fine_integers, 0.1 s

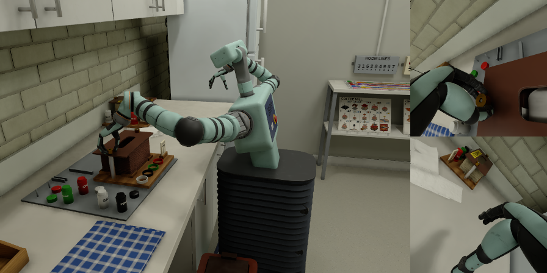R 326 -392 193, 0 0 -100, 100 0 0, 81, tips 13 -10 103, 18 89 104, 3 90 105. L 516 459 142, -1 -1 -100, -75 -66 2, 20, tips 15 -23 104, 21 -55 106, 5 -56 105. Base. Camera -151 1392 640, 28 -88 -38, -95 -30 -1
32644,-39170,19327,-22204,-22198,31,8060,1263,-1039,10329,1783,8900,10427,339,8963,10528,51581,45903,14217,28512,-12802,-24,2008,1462,-2292,10379,2086,-5486,10559,533,-5633,10476,0,0,0

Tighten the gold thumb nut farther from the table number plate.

32676,-39187,19312,-22201,-22196,36,8060,1258,-1031,10331,1785,8896,10429,337,8960,10529,51704,45921,14225,30798,-5945,-79,1529,1275,-2544,10463,1990,-4905,10561,535,-5788,10481,-8,6,1
